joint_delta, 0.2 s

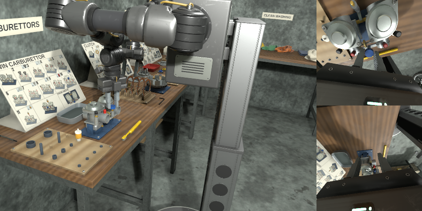R joints 94 50 -101 137 -63 -3 86, 378 -203 1049, 0 34 -94, -100 0 0, 48. L joints 93 0 -111 115 -70 -6 165, 376 25 975, 0 0 -100, -62 -78 0, 27. Torso joints 852. Base. Camera -11 989 1428, 18 -90 -40, -97 -22 6

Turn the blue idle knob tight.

L500499500501500500501473 B500500500
